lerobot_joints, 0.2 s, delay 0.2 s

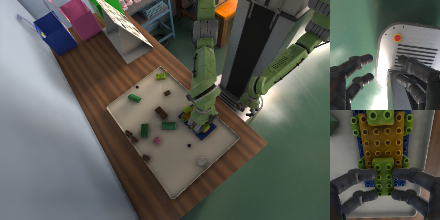R joints -44 11 42 53 132 132 -3, 437 154 812, 1 2 -100, -100 1 -1, 22, tips 19 -19 129, 18 19 130, -18 17 129, -18 -19 129. L joints -7 -45 1 106 160 74 -98, 125 193 559, 0 0 -100, 11 -99 0, 40, tips 18 28 146, 18 -28 146, -18 -28 146, -18 28 146. Torso joints 662. Base. Camera 640 332 1516, -15 -43 -89, -77 62 -17
{"right_j1.pos": -44.2, "right_j2.pos": 11.5, "right_j3.pos": 42.1, "right_j4.pos": 52.6, "right_j5.pos": 132.1, "right_j6.pos": 132.4, "right_j7.pos": -3.5, "right_grip.pos": 17, "right_thumb_x.pos": 18.7, "right_thumb_y.pos": -18.8, "right_thumb_z.pos": 129.1, "right_index_x.pos": 18.4, "right_index_y.pos": 19.2, "right_index_z.pos": 130.0, "right_middle_x.pos": -18.4, "right_middle_y.pos": 17.1, "right_middle_z.pos": 128.6, "right_ring_x.pos": -18.4, "right_ring_y.pos": -19.1, "right_ring_z.pos": 129.2, "left_j1.pos": -6.6, "left_j2.pos": -45.1, "left_j3.pos": 1.2, "left_j4.pos": 106.3, "left_j5.pos": 159.6, "left_j6.pos": 73.5, "left_j7.pos": -97.6, "left_grip.pos": 31, "left_thumb_x.pos": 18.4, "left_thumb_y.pos": 27.9, "left_thumb_z.pos": 146.2, "left_index_x.pos": 18.4, "left_index_y.pos": -27.7, "left_index_z.pos": 146.4, "left_middle_x.pos": -18.4, "left_middle_y.pos": -27.7, "left_middle_z.pos": 146.4, "left_ring_x.pos": -18.4, "left_ring_y.pos": 27.7, "left_ring_z.pos": 146.4, "t1.pos": 662.5, "forward.pos": 0.0, "left.pos": 0.0, "turn_left.pos": 0.0}

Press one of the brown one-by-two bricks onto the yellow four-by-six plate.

{"right_j1.pos": -43.1, "right_j2.pos": 9.9, "right_j3.pos": 46.2, "right_j4.pos": 52.6, "right_j5.pos": 129.3, "right_j6.pos": 136.7, "right_j7.pos": -7.7, "right_grip.pos": 20, "right_thumb_x.pos": 18.7, "right_thumb_y.pos": -20.4, "right_thumb_z.pos": 129.5, "right_index_x.pos": 18.4, "right_index_y.pos": 20.3, "right_index_z.pos": 129.7, "right_middle_x.pos": -18.4, "right_middle_y.pos": 20.0, "right_middle_z.pos": 129.7, "right_ring_x.pos": -18.4, "right_ring_y.pos": -20.8, "right_ring_z.pos": 130.4, "left_j1.pos": -6.7, "left_j2.pos": -45.0, "left_j3.pos": 1.2, "left_j4.pos": 106.2, "left_j5.pos": 159.6, "left_j6.pos": 73.5, "left_j7.pos": -97.5, "left_grip.pos": 32, "left_thumb_x.pos": 18.4, "left_thumb_y.pos": 28.2, "left_thumb_z.pos": 146.2, "left_index_x.pos": 18.4, "left_index_y.pos": -28.2, "left_index_z.pos": 146.4, "left_middle_x.pos": -18.4, "left_middle_y.pos": -28.2, "left_middle_z.pos": 146.4, "left_ring_x.pos": -18.4, "left_ring_y.pos": 28.2, "left_ring_z.pos": 146.4, "t1.pos": 663.1, "forward.pos": 0.1, "left.pos": 0.0, "turn_left.pos": 0.0}
